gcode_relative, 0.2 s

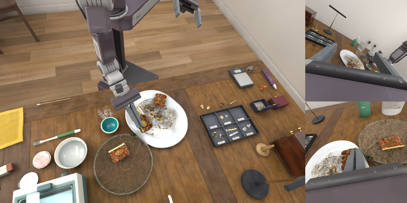R 413 -540 81, 74 -35 -58, -45 -89 -4, 3. L 385 -51 271, 47 -88 -7, -80 -45 39, 110. Camera 538 -773 732, -17 47 -86, 88 47 9

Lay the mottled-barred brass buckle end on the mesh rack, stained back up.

T1 G91 G1 X10.2 Y-47.2 Z4.9 A-0.9 B-0.5 C-2.4 S0.2
